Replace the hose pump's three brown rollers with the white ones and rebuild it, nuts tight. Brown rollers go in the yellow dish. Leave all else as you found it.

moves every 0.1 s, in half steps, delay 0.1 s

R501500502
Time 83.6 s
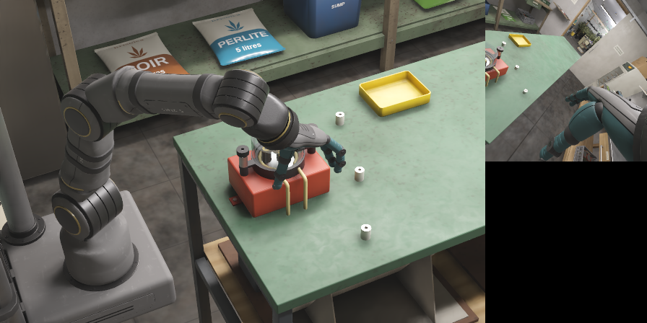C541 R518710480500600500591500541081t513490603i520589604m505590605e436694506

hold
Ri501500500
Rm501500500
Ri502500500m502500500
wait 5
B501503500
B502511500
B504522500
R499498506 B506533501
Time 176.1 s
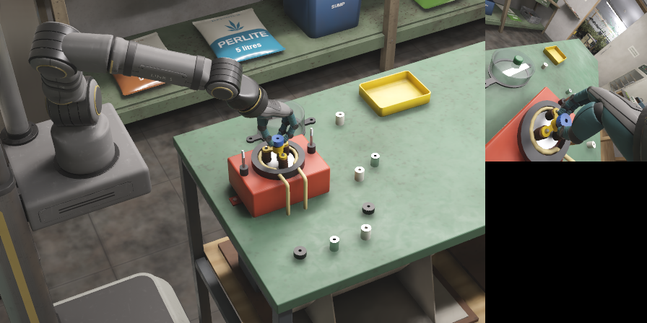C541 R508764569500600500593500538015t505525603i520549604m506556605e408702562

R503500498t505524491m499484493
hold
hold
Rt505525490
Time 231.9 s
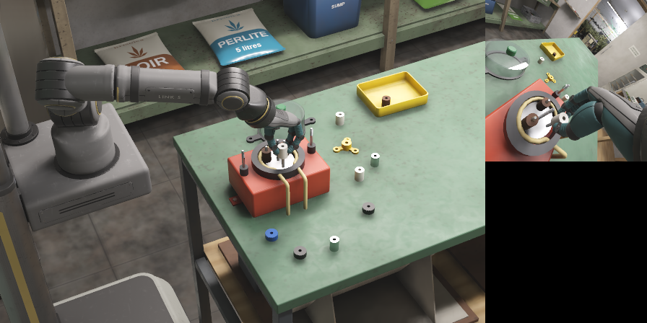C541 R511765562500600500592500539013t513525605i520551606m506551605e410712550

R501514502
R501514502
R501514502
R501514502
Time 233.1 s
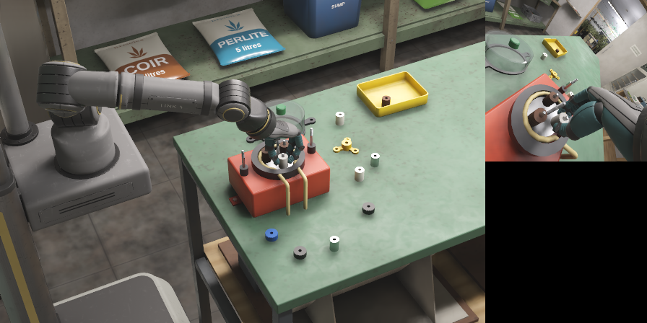C541 R511772563500600500592500539013t513525605i520551606m506551605e411713549

hold
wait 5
Rt500505499i500498500m500499500
Rt500501500i500499500m500499500
Rt500499500i500501500m500501500
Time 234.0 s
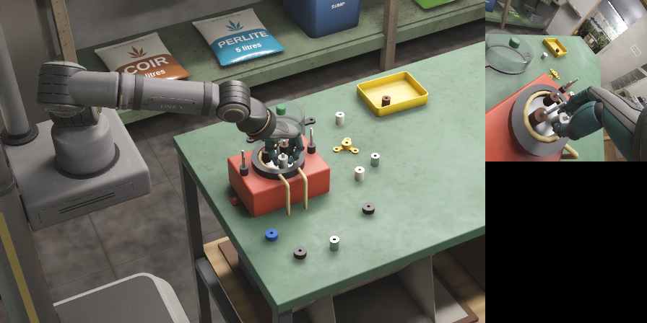C541 R511772563500600500592500539014t513524605i520551606m506551606e411713549

Rt500498500i500502500m500502500
Rt500498500i500503500m500503500
Rt501497500i500503500m500503500
Ri500504500m500504500
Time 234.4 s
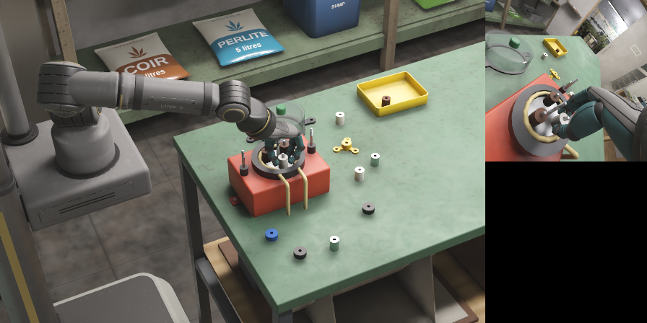C541 R511772563500600500592500539020t513522605i520554606m506554606e411713549

Rt500500499
hold
hold
R503488500i500500499
R501468502
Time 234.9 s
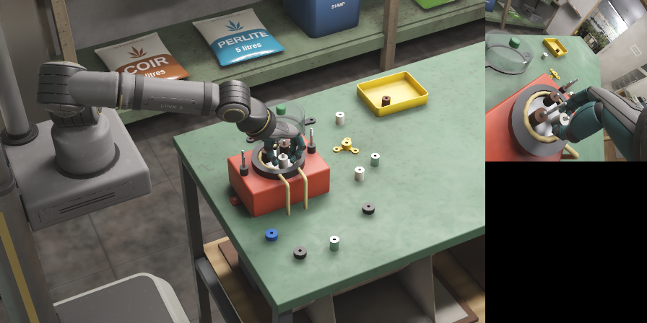C541 R511772563500600500592500539023t513522604i520557606m506557606e411713549

R501454502499498498500t500498501i500503500m500502500
R501448502499494498500i500503500
R500450503500484500500t500498500
R495456504500472500500e505522481
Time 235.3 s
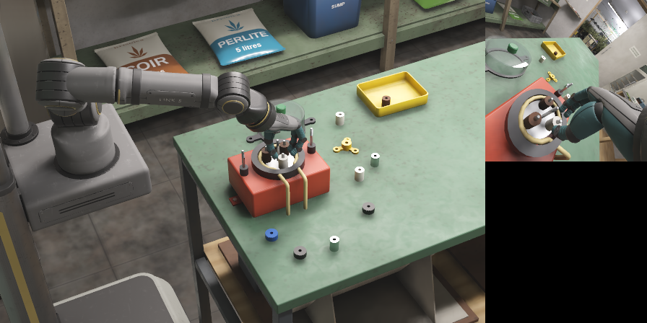C541 R511765563500600500592500540026t513520605i520559605m506558606e411712550

R491462507500460500500
R483468511500454500500
R478476514500450500500
R475482517500450500500
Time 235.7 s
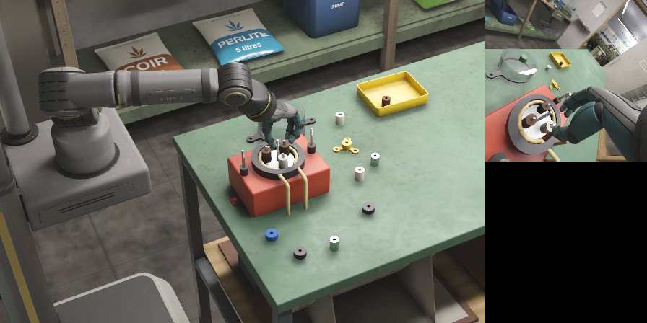C541 R509759564500600500581500558027t513519604i520559605m506559606e412717546

R473490518501450502500
R473498518501450502500
R478504517500450500500
R481510515500450500500
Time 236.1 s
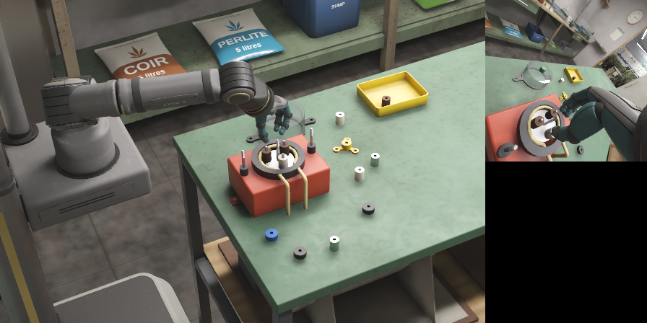C541 R505758567500600500562500579027t513519604i520559605m506559606e414721544

R486516511500454500500
R491520507501462502500
R496532505500474500500
R500550503
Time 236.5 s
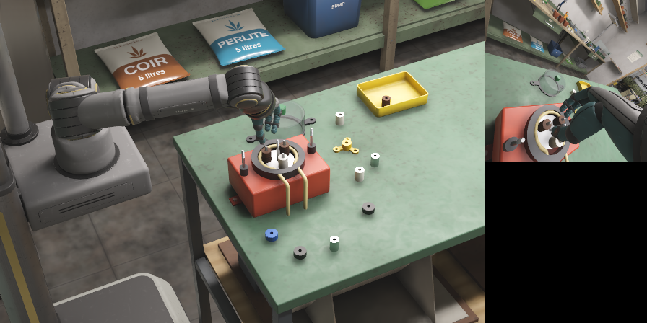C541 R503760568500600500541500591027t513519604i520559605m506559606e418725542

R500562503
R500562500500498500500
R500548500
hold
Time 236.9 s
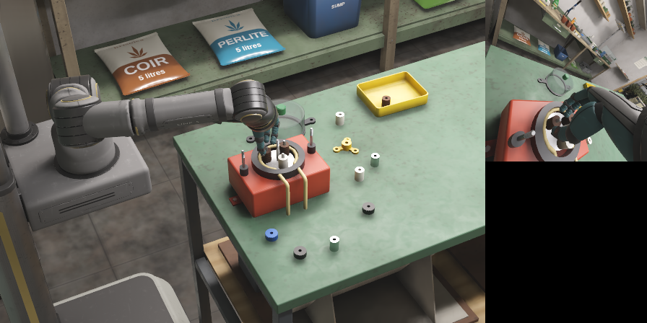C541 R502769568500600500537500593027t513519604i520559605m506559606e418728541

R501512502
hold
Rt500505500i500495500m500494499
hold
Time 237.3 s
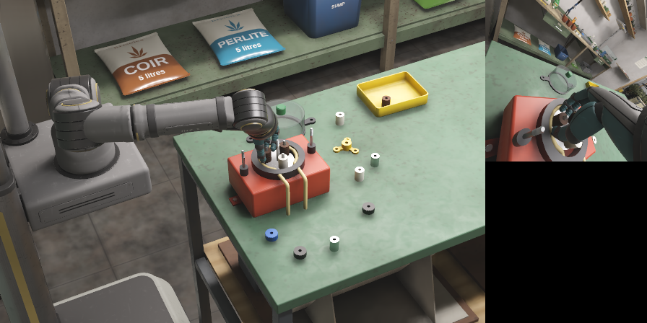C541 R502772568501600500537500593027t513519604i520559605m506559606e418729540

Ri500495500m500494500
Rt500505500i500495500m500495500
Ri500495500m500495500
Rt500504500i500495500m500499500
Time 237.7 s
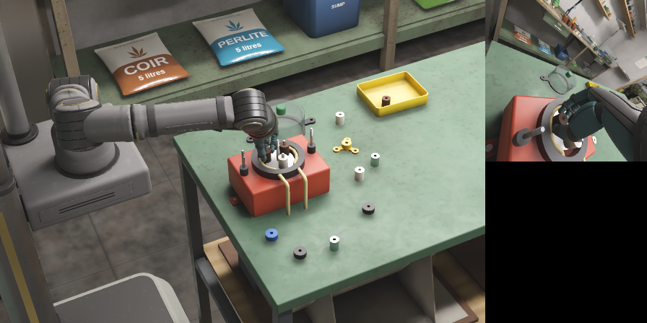C541 R503772568501600500537500593015t513524605i521552606m506551606e418729540

Rt500501499i499499499m499499499
Rt500506498i499498499m499497498
hold
Rt500505499m500497499
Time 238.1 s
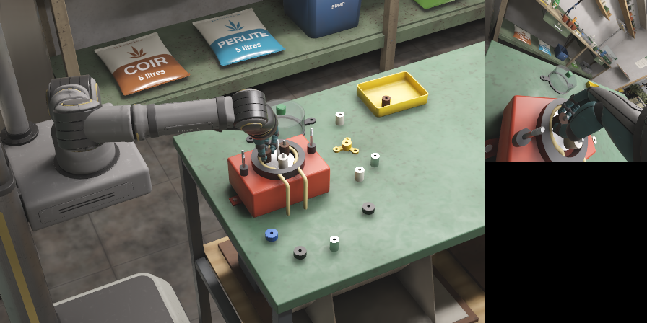C541 R503772568501600500537500593014t513525604i520552605m505551605e418729540

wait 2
R500480500e503500500
R500460500
R500434500
R501418502
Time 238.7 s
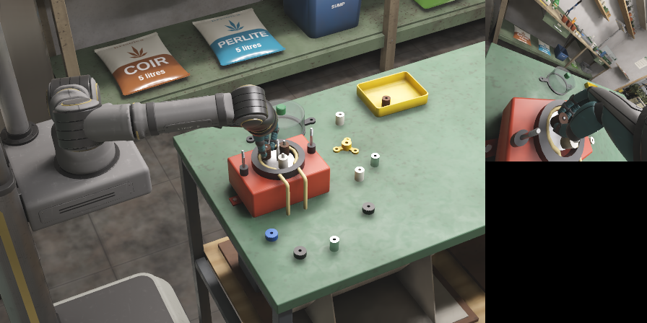C541 R503765568501600500537500593014t513525604i520552605m505551605e418728541

R501420502500502500500
R504430505500506500500
R515450516501518502500
R530466532503528500500
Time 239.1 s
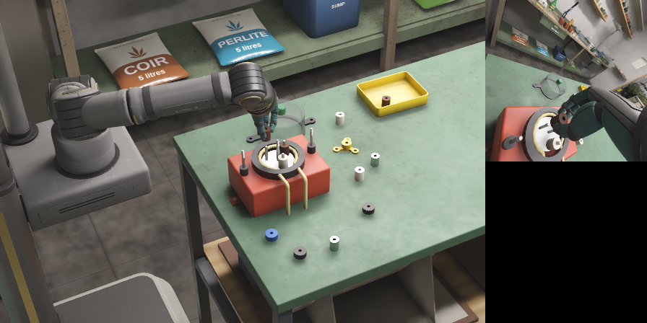C541 R504755569500600500542500591014t513525604i520552605m505551605e419723544

R554486557506538498500
R574502579506540495500
R588516594508540494500e545488528
R593524600508536494500t500505499e554492534
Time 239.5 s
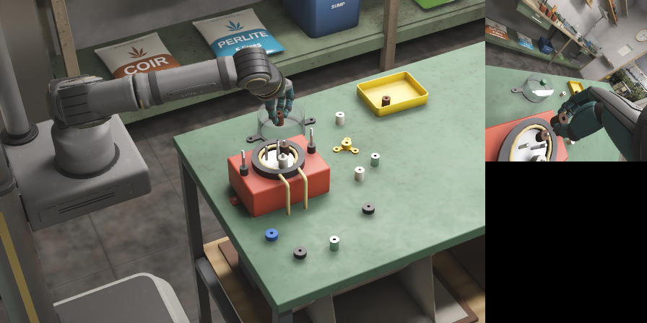C541 R513754579502600503558496581014t513525604i520552605m505551605e423720548

R594530602508534494500t500506499i499497499e562496538
R595532603507532492500i499496499m500496499
R595536603507530492500
R595538603505528491500
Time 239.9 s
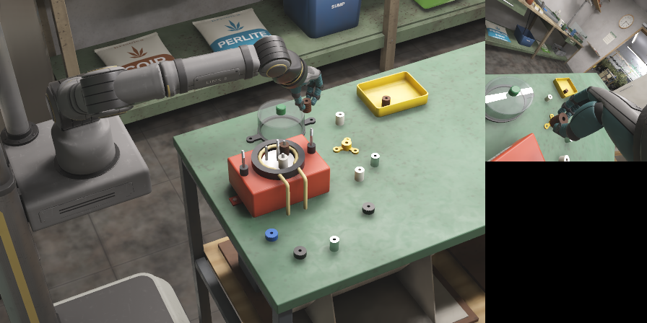C541 R528759596506600506572492569014t512525605i520551605m505551605e433719555

R595540603505528491500t500507498i500497499
R595540603505528491500
R594542602505528491500
R594542602505528491500
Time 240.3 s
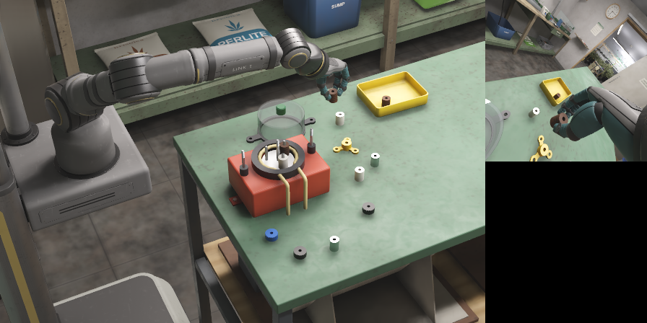C541 R544766612511599508581487557014t512525604i520551605m505550606e445720566

R593544603504528489500
R593544603504530489500
R594546602504534489500e564550615
R592546598503536490500
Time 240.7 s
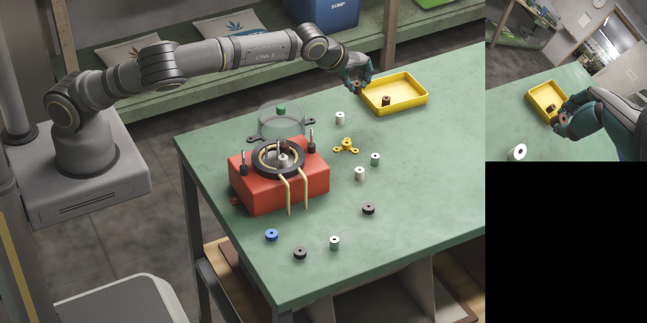C541 R559773628516598509589481543014t512525604i520551605m505550606e456725582

R583542590503540490500
R567534577501540492500
R546522556499534493500
R526512533498528494500
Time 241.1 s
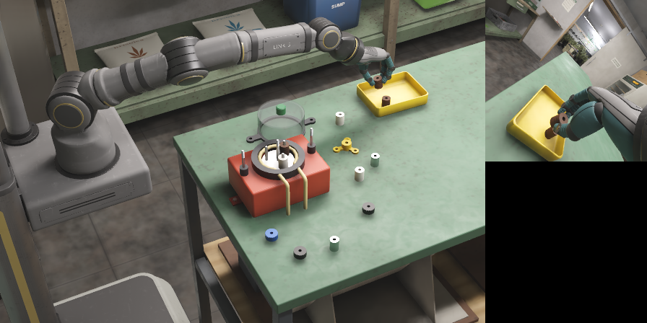C541 R571779640521597506595478523014t512525604i520551605m505550606e463736602

hold
Rt500505499i499498499m500498499
hold
hold
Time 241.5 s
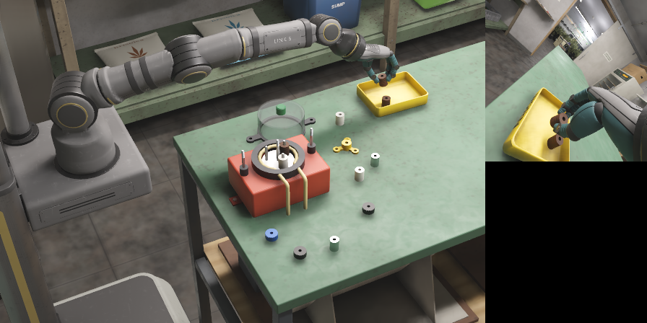C541 R572779642523597504596476516014t512525604i520551605m506551606e463738606

Rm500497499
hold
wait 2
R499498498
hold
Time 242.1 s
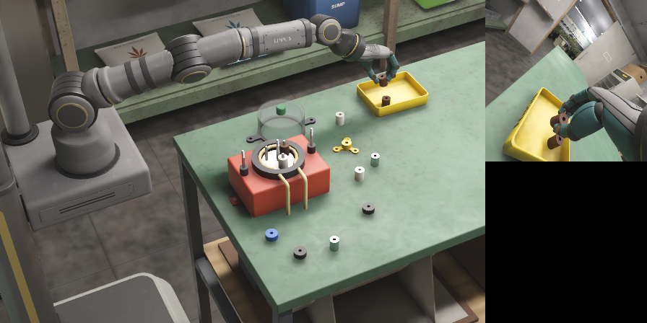C541 R572779642523597504596476516014t512524604i520551605m506551606e463738606

hold
hold
R499512493
R500526490
R500540490
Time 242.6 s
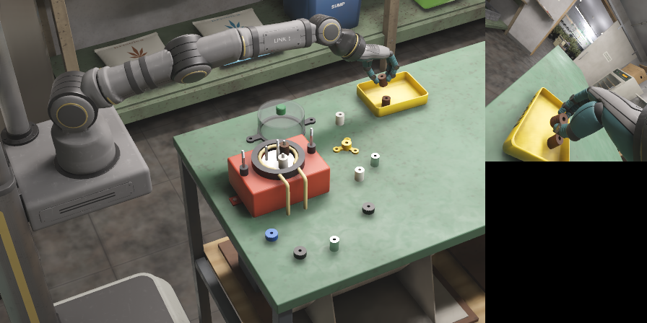C541 R572780642523597503596476516014t512524604i520551605m506551606e463738605

R499548496
R500544497
R499536498
R500520500502500499500
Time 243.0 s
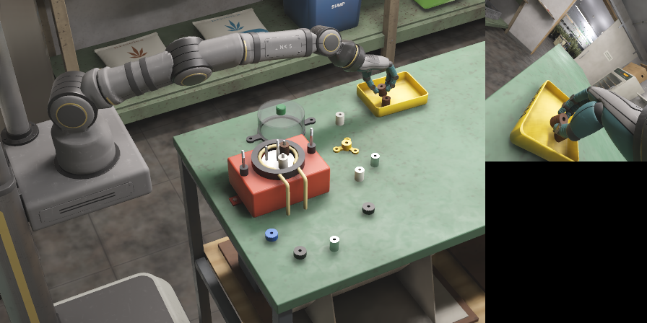C541 R572787641523597504596476516014t512524604i520551605m506551606e463739605

hold
hold
hold
hold
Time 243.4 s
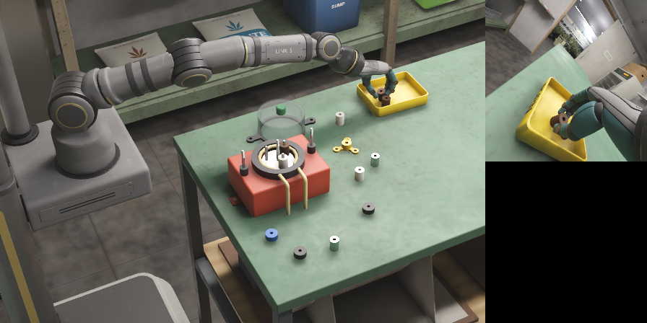C541 R572789641524597504596476516014t512524604i520551605m506551606e463739605

Rt500503499i500499500m500498499
Rt501500500i500499500m500499500
Rt500499500i500501500m500501500
Rt500498500i500502500m500502500
Rt500498500i500503500m500503500
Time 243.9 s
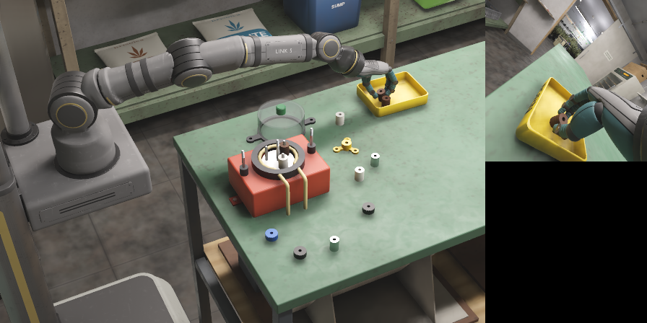C541 R572789641524597504596476516017t512523605i520553605m506552606e463739605

Rt500497500i500503500m500503500
Rt500498500i500503500m500506500
Rt500499500i500503500m500504500
hold
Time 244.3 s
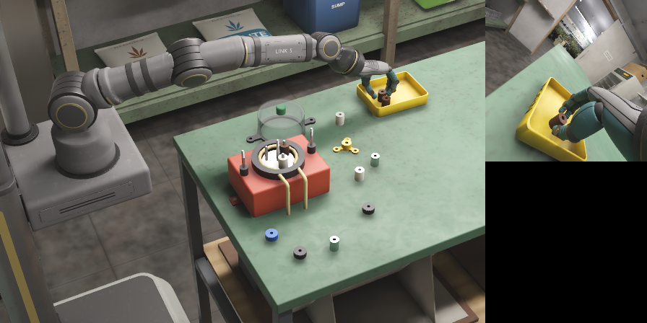C541 R572789641524597504596476516023t512520605i520556605m506556606e463739605

hold
R500490500
R499472498
R500458497500502500500t500499500i500502500m500502499
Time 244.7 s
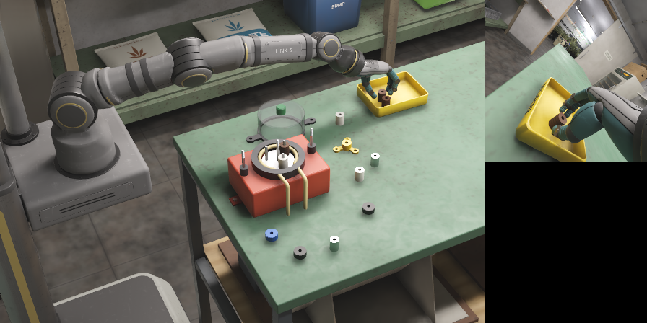C541 R572788641524597504596476516025t512520605i520557605m506558606e463739605

R499450496500508500500
R495452481500516503500m500501500
R487452457499528506500
R479456428499534508500
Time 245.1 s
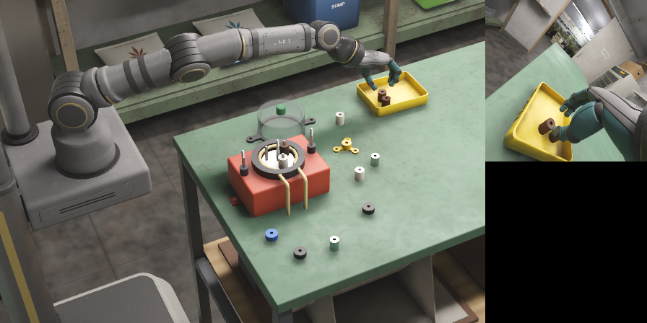C541 R571780637522597502597478506027t512520605i520559605m506559605e462735605

R470462399500538510500
R465470380501536512500
R462480370501536514500e473444445
R463488367501534514500
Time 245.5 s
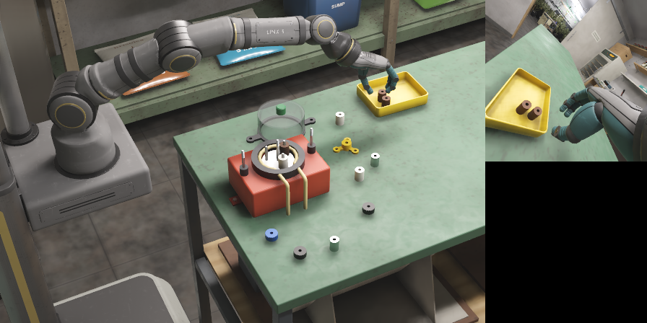C541 R566775621517598499598483489027t512520605i520559605m506559605e458724599

R463494367501532514500
R461500365503530513500
R461504365504530515500
R461510365504532515500
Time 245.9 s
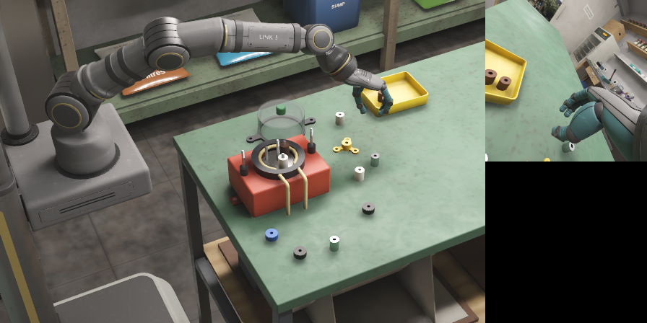C541 R560775600510600498595490472027t512520605i520559605m506559605e454719590

R463516367505534514500
R466526377504536512500
R469532392505538509500
R475536418503536508500
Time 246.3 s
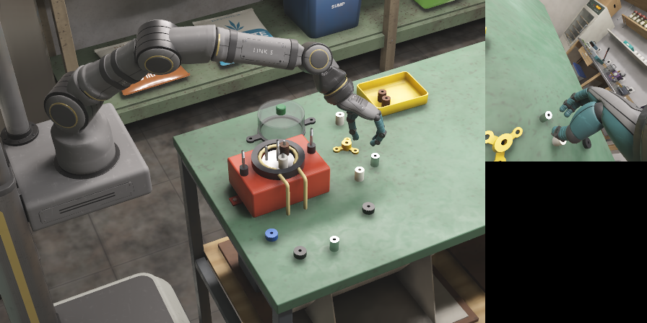C541 R554779580502600500589498454027t512520605i520559605m506559605e451717585

R484532447502530506500
R492524473500520503500
hold
hold
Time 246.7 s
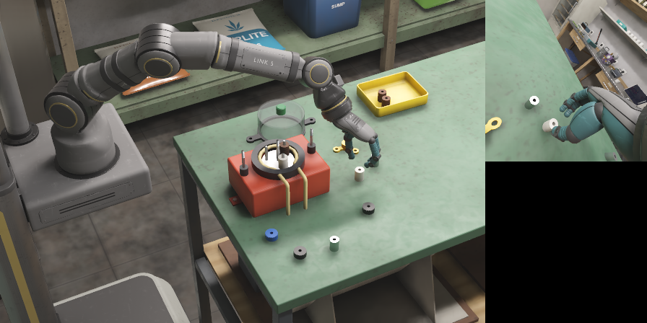C541 R552783573500600500582500442027t512520605i520559605m506559605e452718584

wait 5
R501500502
hold
hold
hold
R498516501
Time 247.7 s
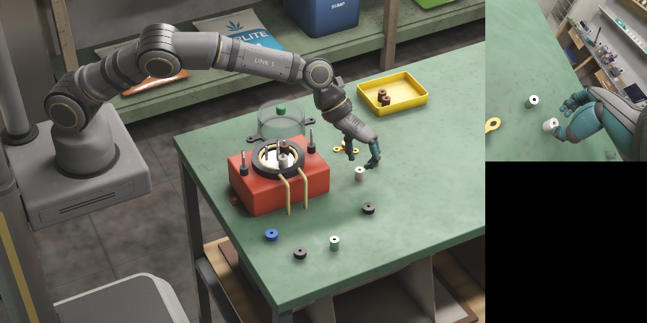C541 R552783573500600500581500442027t512520605i520559605m506559605e452719585

R497532500
R497544500501500502500
R498544501
R500532500
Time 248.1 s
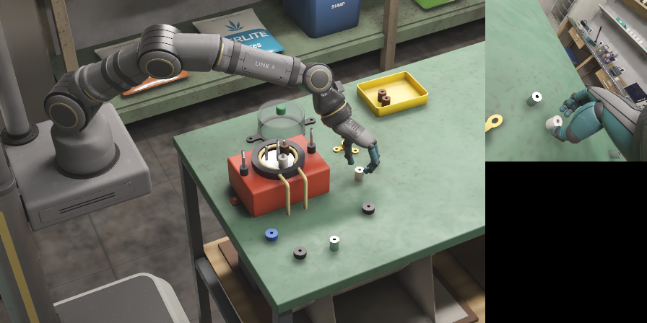C541 R552788573500600500581500442027t512520605i520559605m506559605e453720585

hold
hold
Rt501503500i500498500m500497500
Rt501506500i500495500m500495500
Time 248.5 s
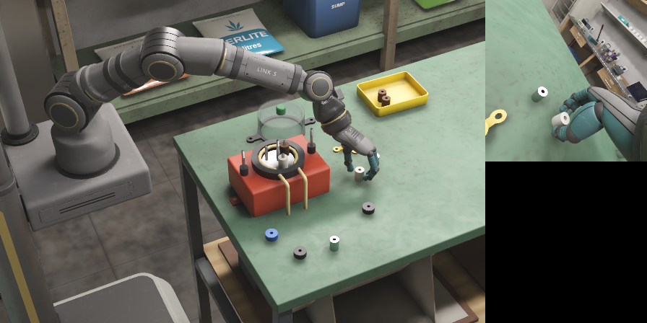C541 R552791573500600500581501442027t512520605i520559605m506559605e454721585

Rm500494500
Rt500505500i500495500m500494500
Rt500504500i500495500m500494500
Rt500499500i500495500m500499500
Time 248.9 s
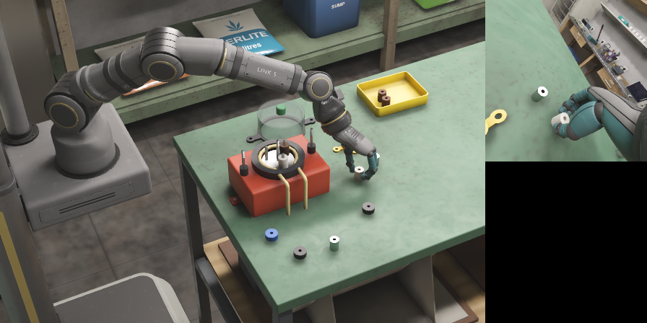C541 R552791573500600500581501442016t513525605i520553605m506553606e454721585

Ri500495500
Rt500505499i500499500m499497499
Rt501510498i500499499m499495498
Rt500508498i500500499
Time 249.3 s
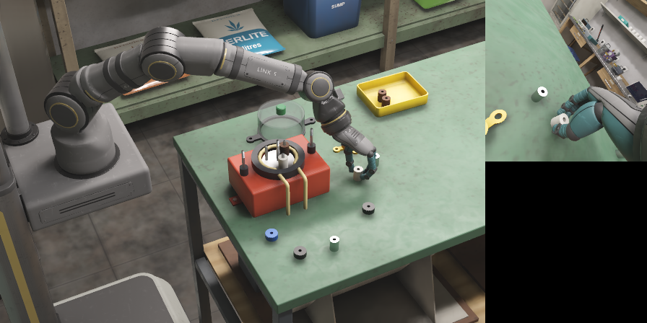C541 R552791573500600500581501442014t513525605i520551606m505552606e454721585

hold
Ri499498499
hold
hold
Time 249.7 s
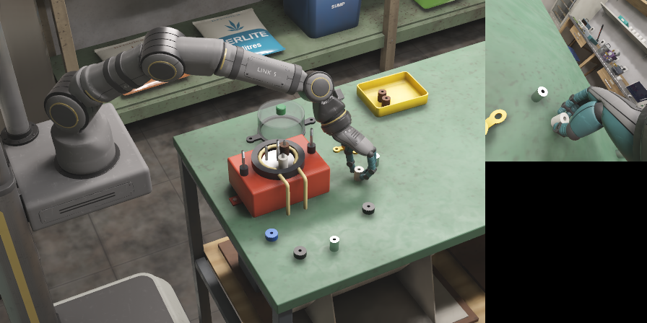C541 R552791573500600500581501442014t513525605i520552605m505551606e454721585

R500480500500502500500
R497456500500504500500t500507499e489488496
R490422500500510500500e480474498
R480398498500514500500
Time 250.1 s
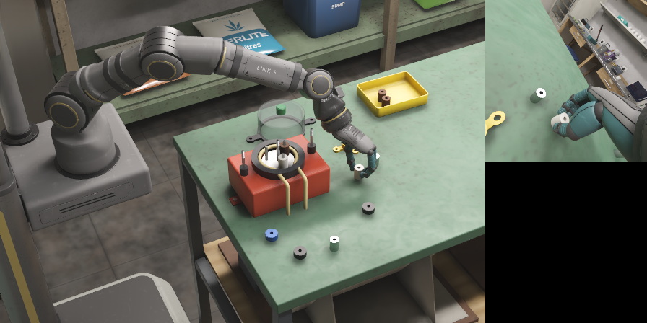C541 R551787573500600500580501441014t513525605i520551605m505551606e453719584

R463380498500520500500t500507498
R445376495500522500500
R424382493500524500500i500497500
R407392491500526500500t500508498i500497499m500495498
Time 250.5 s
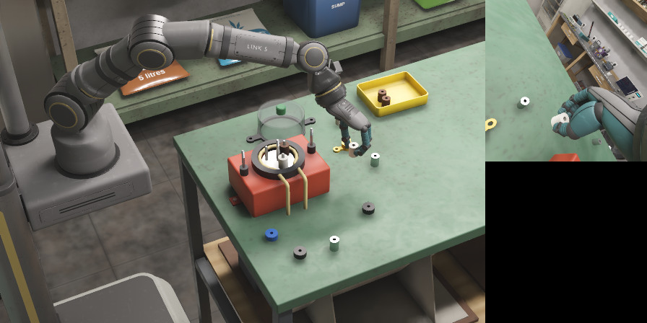C541 R544767572500600500573500431014t513526605i520552605m505552606e445709586

R391408491500528500500
R380424489500528500500i499497499
R369444488500530503500
R363462487500532503500
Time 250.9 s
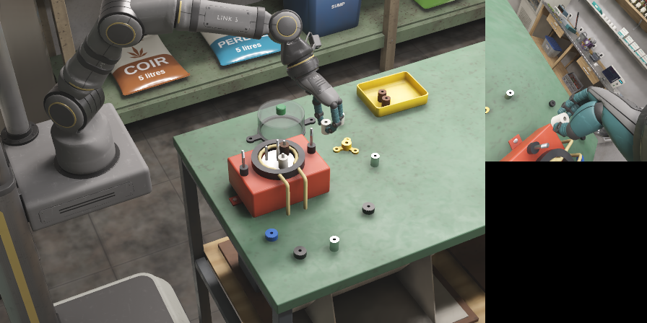C541 R528754571501600500563500422013t513526605i520551605m505552606e429698590

R365488486500536503500
R376510487501538502500
R410532491501534502500
R445546495501526502500
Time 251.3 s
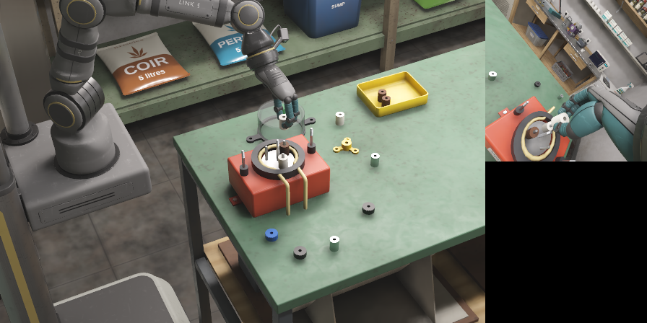C541 R507752569501600500547500412014t513526605i520551605m505552606e414692595

R475550497500516503500
R492548499
R497534500
hold
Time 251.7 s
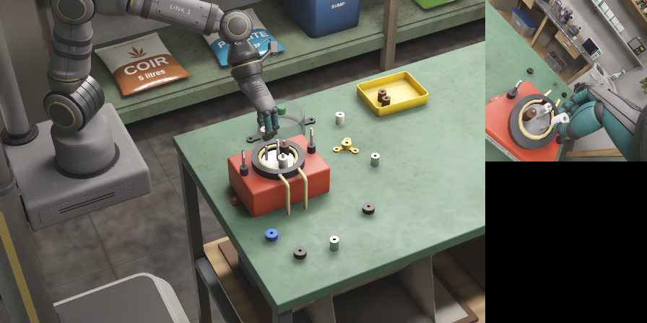C541 R502760568500600500539500408014t513526605i520551605m505552606e414692595

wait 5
R503498500
hold
hold
R502500499
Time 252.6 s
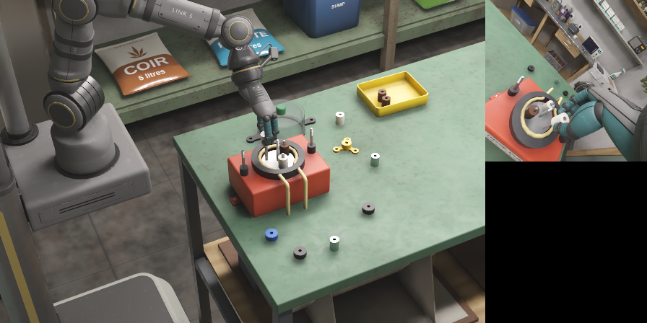C541 R502761568500600500538500408014t513526605i520551605m505552606e415692595

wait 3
R502504499
R503508500
R501512502
R501512502
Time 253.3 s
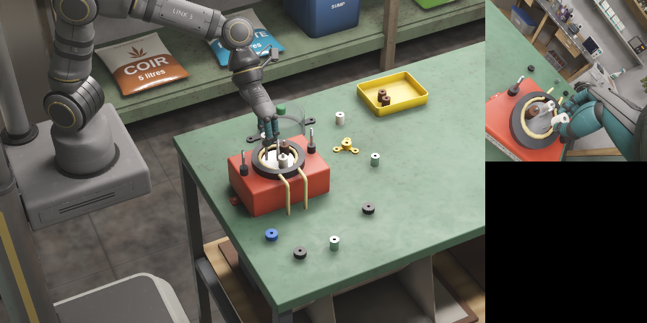C541 R503762568500600500538500408014t513526605i520551605m505552606e415692595

R500512500
R502514499
R502514499
R500514500
